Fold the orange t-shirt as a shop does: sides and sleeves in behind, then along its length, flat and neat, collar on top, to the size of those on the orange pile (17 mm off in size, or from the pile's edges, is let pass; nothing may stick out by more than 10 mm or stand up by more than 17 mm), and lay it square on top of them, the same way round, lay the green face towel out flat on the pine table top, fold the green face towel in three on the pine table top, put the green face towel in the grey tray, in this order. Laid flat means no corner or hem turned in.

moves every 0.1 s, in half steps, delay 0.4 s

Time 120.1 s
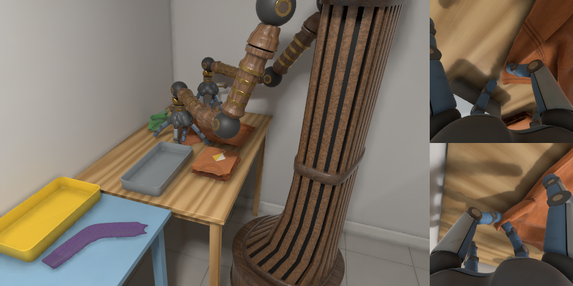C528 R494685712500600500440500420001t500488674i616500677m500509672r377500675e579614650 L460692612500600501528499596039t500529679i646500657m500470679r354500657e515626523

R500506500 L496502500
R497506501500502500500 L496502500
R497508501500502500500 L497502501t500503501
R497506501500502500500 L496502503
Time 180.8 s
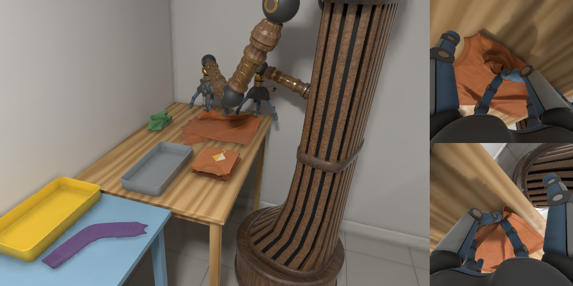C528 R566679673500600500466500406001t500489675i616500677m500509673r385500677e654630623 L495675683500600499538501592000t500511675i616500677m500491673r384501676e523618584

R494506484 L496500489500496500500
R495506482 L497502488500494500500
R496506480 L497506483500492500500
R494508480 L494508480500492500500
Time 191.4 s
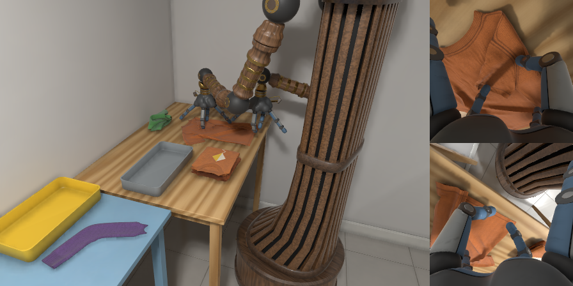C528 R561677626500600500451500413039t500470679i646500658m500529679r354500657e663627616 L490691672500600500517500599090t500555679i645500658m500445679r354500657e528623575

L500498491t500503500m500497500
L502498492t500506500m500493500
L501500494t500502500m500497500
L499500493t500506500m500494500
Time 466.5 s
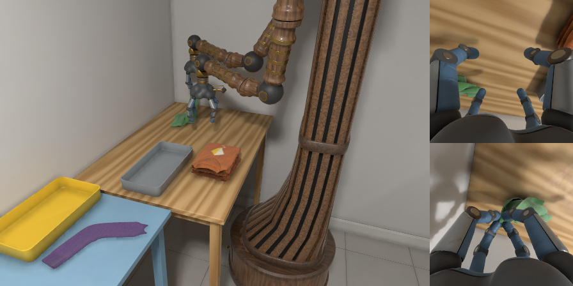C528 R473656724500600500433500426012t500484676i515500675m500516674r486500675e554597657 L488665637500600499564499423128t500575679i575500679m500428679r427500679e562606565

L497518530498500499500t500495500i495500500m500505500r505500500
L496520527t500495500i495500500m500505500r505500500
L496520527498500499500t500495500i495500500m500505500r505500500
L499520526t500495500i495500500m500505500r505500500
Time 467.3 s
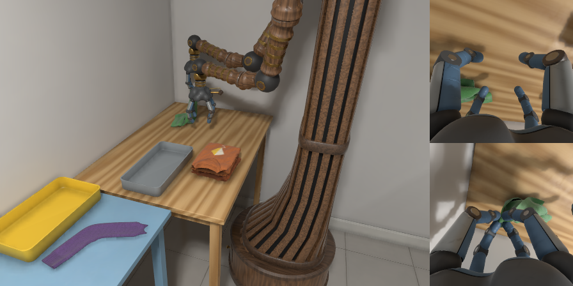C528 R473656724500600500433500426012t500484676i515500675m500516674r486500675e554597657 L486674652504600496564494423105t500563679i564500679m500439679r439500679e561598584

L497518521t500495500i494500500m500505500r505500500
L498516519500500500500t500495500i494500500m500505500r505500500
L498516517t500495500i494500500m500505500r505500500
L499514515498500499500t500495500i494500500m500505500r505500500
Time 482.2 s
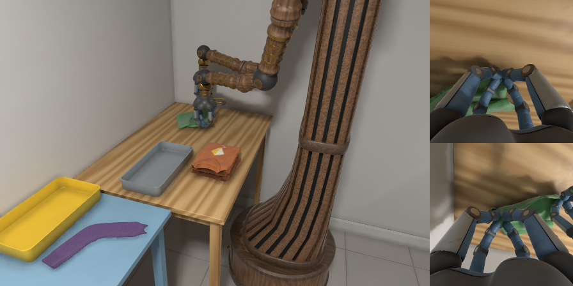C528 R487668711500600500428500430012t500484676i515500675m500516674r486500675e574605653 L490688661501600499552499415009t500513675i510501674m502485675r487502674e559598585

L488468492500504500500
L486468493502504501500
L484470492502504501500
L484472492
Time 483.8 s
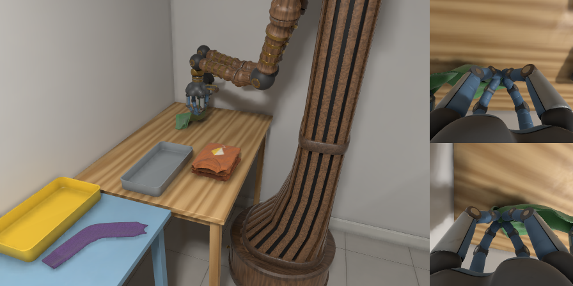C528 R487668711500600500428500430012t500484676i515500675m500516674r486500675e574605653 L480669658500600500545500411009t500513675i510500674m501485675r487502674e556597586

R498484495501504503500 L492482494501500503500
R497482496501504503500 L488482492501500503500
R495478496501504503500 L486478493502502505500
R495476496502506505500 L485476495
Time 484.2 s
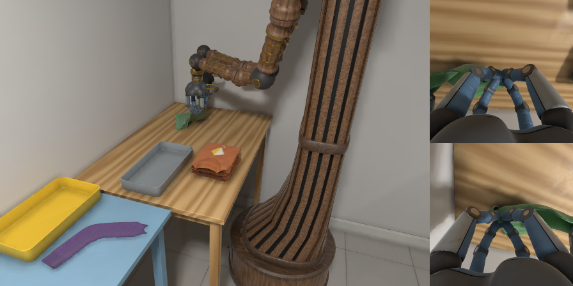C528 R487667711499600500428500431012t500484676i515500675m500516674r486500675e574605653 L479668658500600500545500411009t500513675i510500674m501485675r487502674e556597586

R495474493502506505500 L485474495503502504500
R496474494500506504500 L483470494502502505500
R494472495502508505500 L484470492502500505500
R494470495502508505500 L483468494502500505500
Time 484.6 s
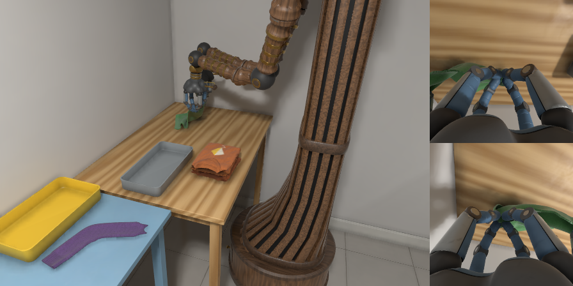C528 R486663710497600501425499433012t500484676i515500675m500516674r486500675e575605653 L476664657497600501544502410009t500513675i510500674m501485675r487502674e556597586

R492468494502506505500 L481466493502502505500
R492466494502506505500 L478466494502502505500
R492464494502508505500m500490495 L478466494504500506500
R492466494502508505500 L483464494503502508500
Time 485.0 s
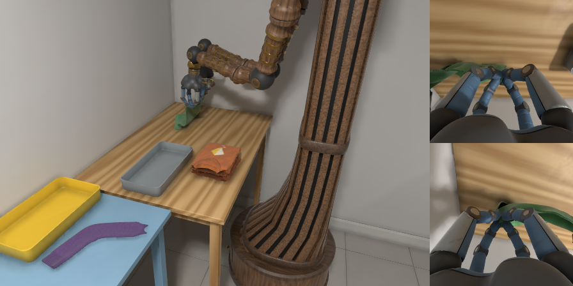C528 R484657710493600503422496438012t500484676i515500675m500516674r486500675e576605652 L472657656493600503544505410009t500513675i510500674m501485675r487502674e556597586

R491464496501508507500 L483462494501502507500
R493462497501508507500 L482462496503500508500
R493462497502506510500 L482462496503500508500e500496509
R491464496502506510500 L483464494503500508500e502496510
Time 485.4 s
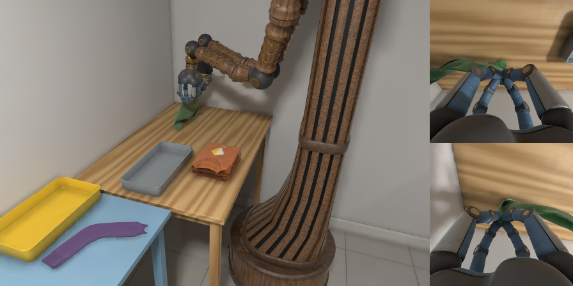C528 R482650709489599504419494442012t500484676i515500675m500516675r486500675e575605652 L467650655489599505542509410009t500513675i510500674m501485675r487502674e555597586

R491464496502506510500 L484462497505500509500
R491462496502506510500 L484462497505500509500
R491462496503504508500 L485464495503500508500
R491464496503504508500 L487464496502500510500
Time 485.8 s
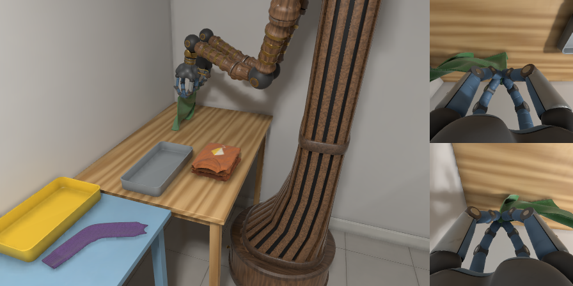C528 R479642709483598506416489446012t500484676i515500675m500516675r486500675e575605652 L463642655483598506541513410009t500513675i510500674m501485675r487502674e554597587

R491464496500506509500 L486464498502500510500
R490464497500506509500 L487466496503500508500
R490466497503504508500 L488468497504500506500
R491468496503504508500 L488468497504500506500
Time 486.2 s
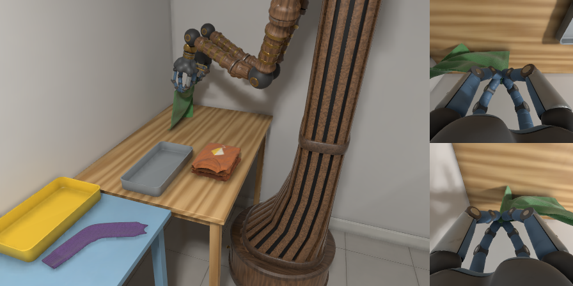C528 R477634708477597509415484450012t500484676i515500675m500516675r486500675e575606651 L459634655477597509540518410009t500513675i510500674m501485675r487502674e554597587

R493470497501504507500 L490470497503500508500
R494472499501504507500 L492472498503500508500
R494474499502504505500 L494474499502500505500
R495476497502504505500 L495476497502500505500
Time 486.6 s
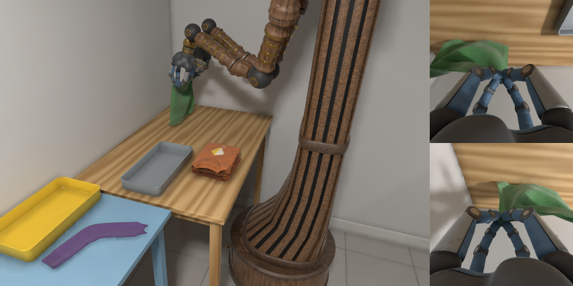C528 R474627708471595510414479453012t500484676i515500675m500516675r486500675e574605651 L455626655471595511539522411009t500513675i510500673m501485675r487502674e554596588

R495478497 L495480497
R497482496501502503500 L495484496501500503500
R499490497501502503500 L497490496501500503500
hold
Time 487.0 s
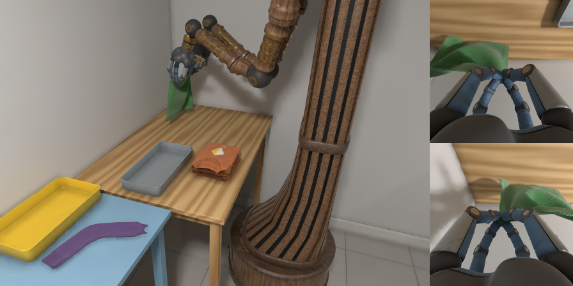C528 R472621708467594512414475455012t500484676i515499675m500516675r486500675e573605651 L453620655467594512538525411008t500513675i509500673m501485675r487502674e553596588

hold
hold
hold
hold
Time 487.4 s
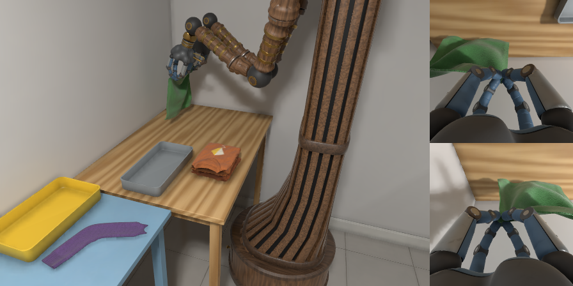C528 R471618709465593513414474456012t500484676i515499675m500516675r486500675e572605650 L452618655465593513537526411008t500512675i509500673m501485675r487502674e553596588

hold
hold
hold
hold
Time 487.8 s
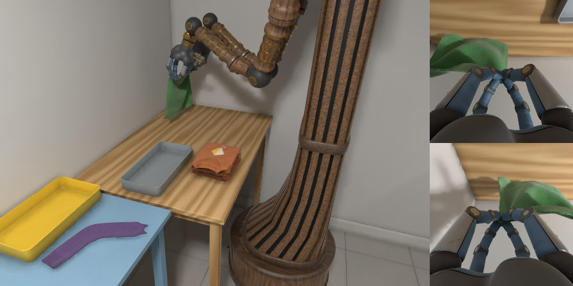C528 R472618709465593513414474456012t500484676i515499675m500516675r486500675e572605651 L452618655465593513537527411008t500512675i509500673m501485675r487502674e553596588

hold
hold
hold
hold
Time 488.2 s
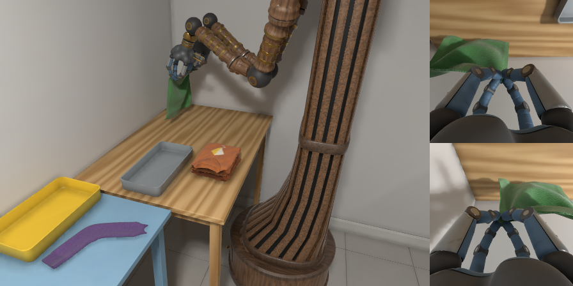C528 R472618709465593513414474456012t500484676i515499675m500516675r486500675e572605651 L452618655465593513537527411008t500512675i509500673m501485675r487502674e553596588

hold
hold
hold
hold
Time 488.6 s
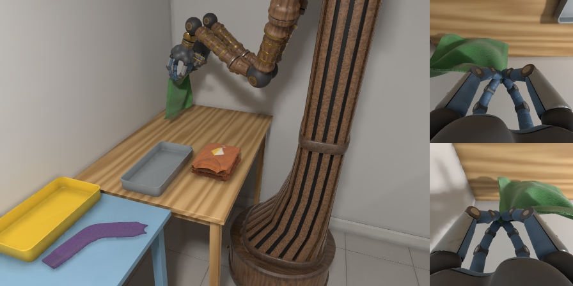C528 R472618709465593513414474456012t500484676i515499675m500516675r486500675e572605651 L452618655465593513537527411008t500512675i509500673m501485675r487502674e553596588

hold
hold
hold
hold
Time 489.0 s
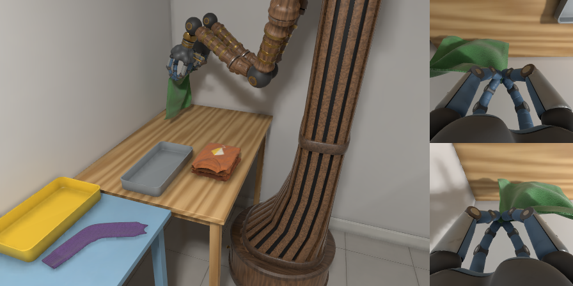C528 R472618709465593513414474456012t500484676i515499675m500516675r486500675e572605651 L452618655465593513537527411008t500512675i509500673m501485675r487502674e553596588

hold
hold
hold
hold
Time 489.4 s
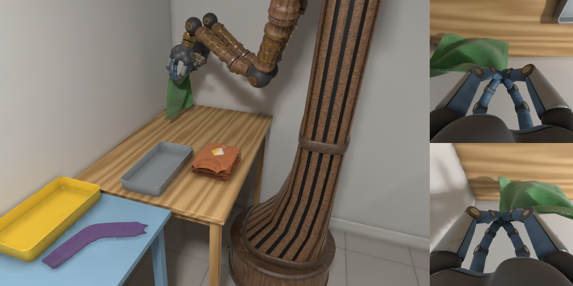C528 R472618709465593513414474456012t500484676i515499675m500516675r486500675e572605651 L452618655465593513537527411008t500512675i509500673m501485675r487502674e553596588

hold
hold
hold
hold
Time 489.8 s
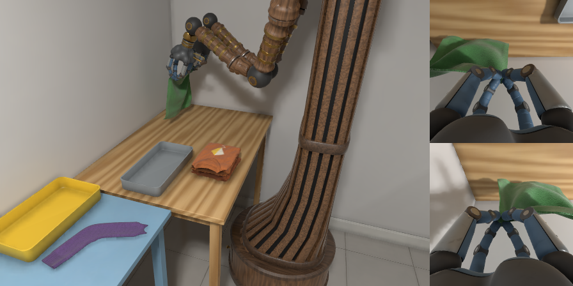C528 R472618709465593513414474456012t500484676i515499675m500516675r486500675e572605651 L452618655465593513537527411008t500512675i509500673m501485675r487502674e553596588

hold
hold
hold
hold
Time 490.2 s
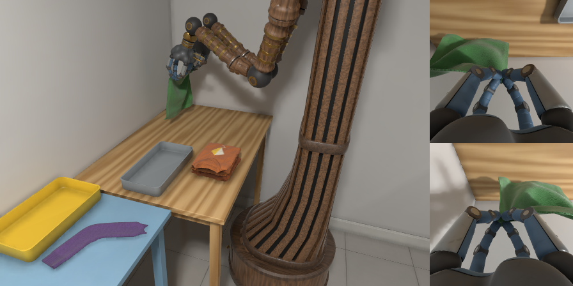C528 R472618709465593513414474456012t500484676i515499675m500516675r486500675e572605651 L452618655465593513537527411008t500512675i509500673m501485675r487502674e553596588

R502508496 L501508498e504496506
R502518496 L502518496
R504524497499500497500 L504524497499500497500
R504524497e500500496 L504526497
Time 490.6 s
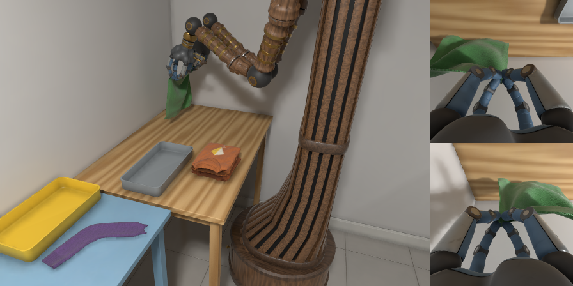C528 R472618709465593513414474456012t500484676i515499675m500516675r486500675e572605651 L452618655465593513537527411008t500512675i509500673m501485675r487502674e553596588

R502526496 L504528497501498498500
R504528495498498499500 L505528494501498498500
R507526495499498497500 L506526492499500497500
R509522495 L507524495
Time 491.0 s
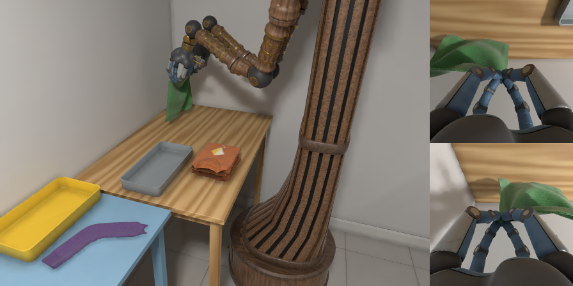C528 R472623709466593513414475457012t500484676i515499675m500516675r486500675e574605651 L452622655466593512538526411008t500512675i509500673m501485675r487502674e554596588

R514520494 L512520493499500497500
R520518492499500497500 L520518490
R530516488 L528516487
R538514485 L536514484501500498500
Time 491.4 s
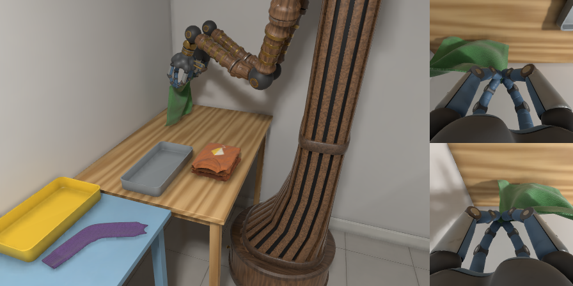C528 R473629708468594512414476456012t500484676i515499675m500516675r486500675e576606650 L453629654467594512539525411008t500512675i509500673m501485675r487502674e554597586

R544512481498500499500 L544512481499500497500
R548512479499500497500 L548514479499500497500
R550514480499500497500 L551518478
R549518481 L548518479499500497500
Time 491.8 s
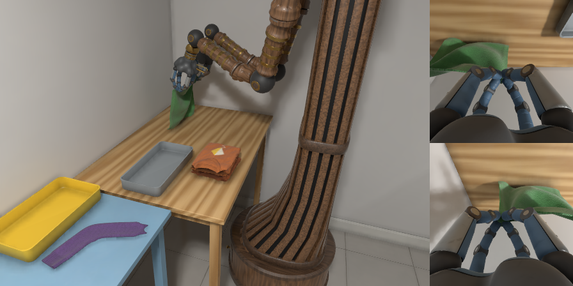C528 R477633707469594511413477456012t500484676i515499675m500516675r486500675e582607651 L457633653468594511539524411008t500512675i509500673m501485675r487502674e556599581

R544520481497500496500 L544518481498500495500
R544520483 L544520483
R544522483498500495500 L543524481498500495500
R544524483 L543524481498500495500
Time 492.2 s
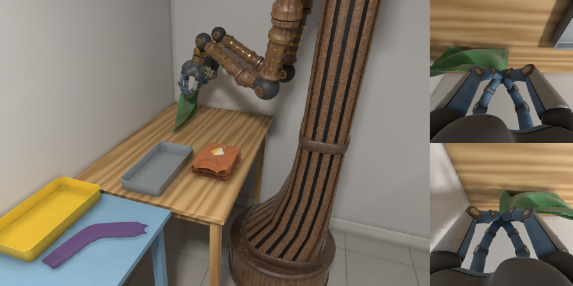C528 R487636703470595511413478456012t500484676i515499675m500516675r486500675e595609654 L467636649469595511539523411008t500512675i509500673m501485675r487502674e559603571

R544524483497500496500 L543524481500500496500
R544526481498500495500 L543526481500500496500
R544526481498500495500e548494516 L543528481498502495500
R542528482497500496500 L542528482498502495500
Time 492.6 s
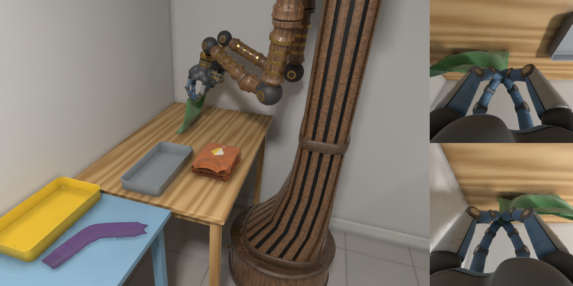C528 R498642699473596510412480457012t500484676i515499675m500515675r486500675e607609656 L478642645473596510540520411008t500512675i509500673m501485675r487502674e560606562

R541528484497498496500 L542528482498500495500
R541530484498498495500 L540530482499500493500
R541530484498500495500 L539532483499500493500
R539532483498500495500 L539532483499500493500
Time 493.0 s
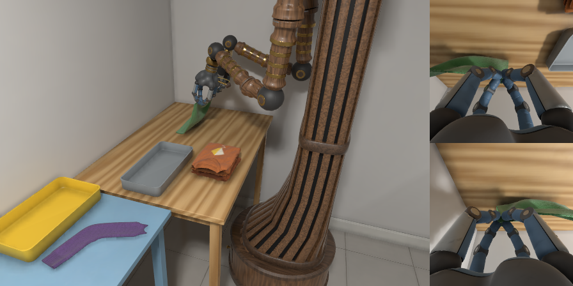C528 R508648696476597509411482457012t500484676i515499675m500515675r486500675e619608659 L488648641476597509540518410008t500512675i509500673m501485675r487502674e560608552

R538532485496500494500 L537532482496500494500
R536532484496500494500 L536534484496500494500
R536532486498500495500 L536534484499500493500
R536532486498500495500 L536532484499500493500
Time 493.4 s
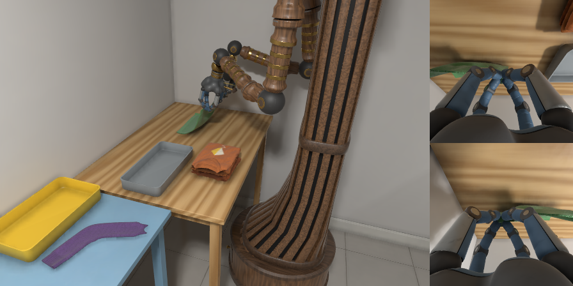C528 R517656693480598507411485457012t500484676i515499675m501515675r486500675e629606662 L497655638480598508541516410008t500512675i509500673m502485675r487502674e559609544

R536534486498500495500 L534532485498500495500e490500475
R534532485498500495500 L531532486498500495500
R531532486499500493500i489501494 L531534486499500493500
R528532487498500495500 L530532488499500493500
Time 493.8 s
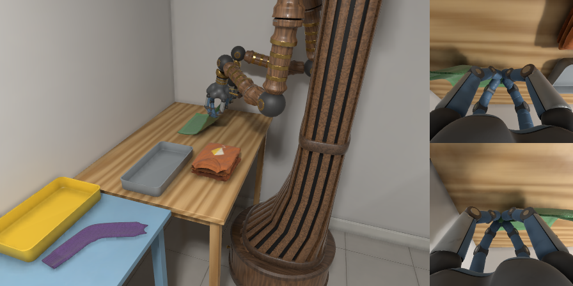C528 R525663690484599505411488457012t500484676i515499675m501515675r486500675e636604663 L505663635484599506542512410008t500512675i509500673m502485675r487502674e559609538

R528530489498500495500 L528532487498502495500
R528530489498500495500 L526530488498500495500
R526530488498500495500 L526528488499500493500
R526528488498500495500 L526528488499500493500
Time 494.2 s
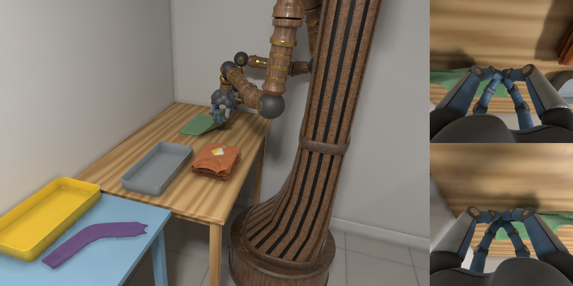C528 R532671687488599504410491457012t500484676i515499675m501515675r486500675e642602663 L512671632488599504543509410008t500512675i509500673m502485675r487502674e557609532

R525524490498500495500 L525526490498500495500
R524524492498500495500 L523524489
R522522491498500495500 L522522491500500496500
R520518490498500495500 L522520491498500495500
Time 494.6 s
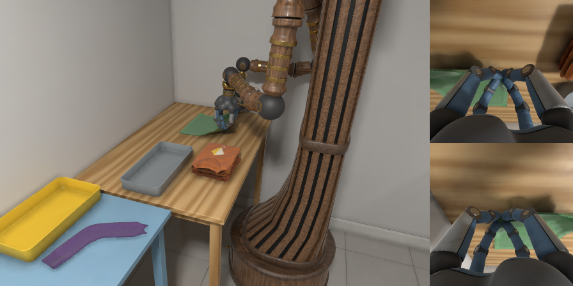C528 R537677685492600503410494457012t500484676i515499675m501515675r486500675e645601664 L517677630492600503543506410008t500512675i509500673m502485675r487502674e556609530

R520516490 L520516492498500495500
R520514492499500497500 L518514491500500496500
R517512493497500496500e505496507 L517514493500500496500
R514510494 L514512494
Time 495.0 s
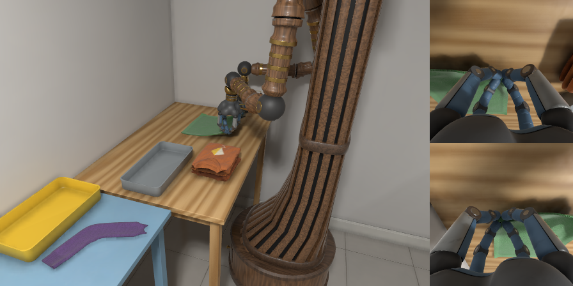C528 R543684683497600501410497457012t500484676i515499675m501515675r486500675e647600664 L523684628496600501543503410008t500512675i509500673m502485675r487503674e556609528

R509506495501500498500 L509506495499500497500
R504502497501500498500
hold
hold
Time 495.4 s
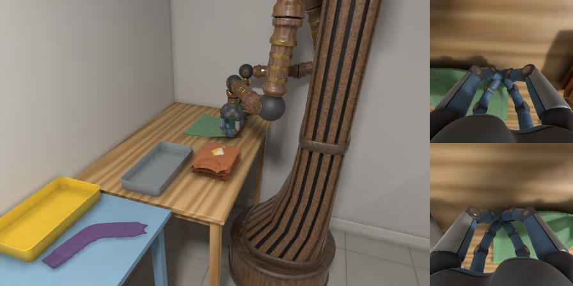C528 R547687682499600500410499457012t500484676i515499675m501515675r486500675e648600664 L527687627499600501543501410008t500512675i509500673m502485675r487503674e556609527

hold
R504500500 L501502494
R506504501 L502504492
R506506501 L502506492
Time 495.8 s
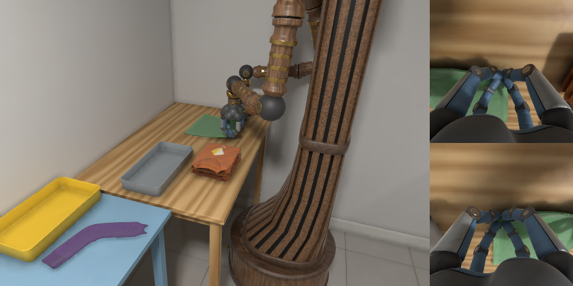C528 R547688682500600500410500457012t500484676i515499675m501515675r486500675e649599665 L528688627500600500543500410008t500512675i509500673m502485675r487503674e556609527

R506504501 L503506493500502500500
R506502501 L503504493
R506502501 L502502492t500496498i493500496
R506502501t500504498i493501497m499495498r505500497 L503502490t500499500i498500499m498505498r504497498
R507500503t500497501i502501501m499503502r496500501 L504500491t500506503i507500503m498497502r496497502
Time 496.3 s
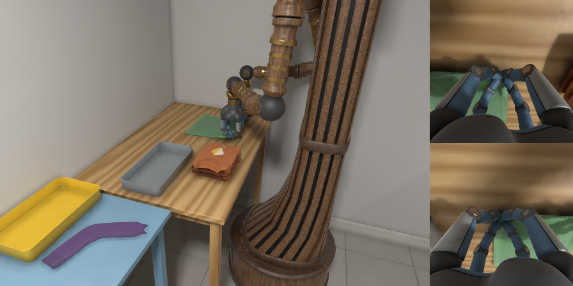C528 R548689682500600500410500457012t500484676i515499675m501515675r486500675e649599665 L528689626500600500543500410008t500512675i509500673m502485675r487503674e556609526

R507500503t500490502i511501503m499510504r488500503 L504500491t500514504i516501505m498489504r487497504
R508500502t500493502i509500503m500508504r490500504 L503500490t500509503i512501504m499492503r490498504
R509500500t500490502i513500503m500512503r487500503 L503500490t500510502i514500503m499489503r487499503
R509500500t500497501i505500501m500505501r495500501 L504502491t500503500i505500501m500496501r495500501
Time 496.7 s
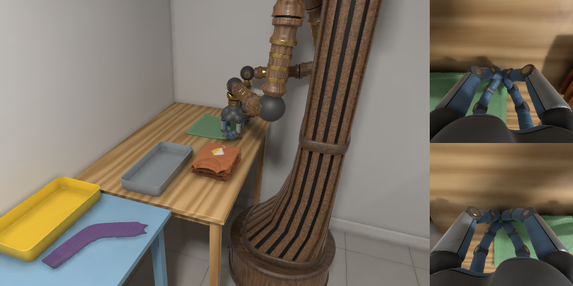C528 R550690683500600500410500457012t500484676i515499676m501515675r486500675e650599665 L528690624500600500542500409007t500512675i510499674m502485675r487503674e555608524

R508500502t500493500i508500500m500508500r492500500 L504502491t500508500i508500500m500493500r492500500e491498491
R508500502t500499500i501500500m500502500r498500500 L504500491t500502500i502500500m500498500r498500500
R509498500t500494500i506500500m500506500r494500500 L504500491t500507500i507500500m500493500r494500500
R511498501t500498500i502500500m500502500r498500500 L507500490t500503500i503500500m500497500r497500500
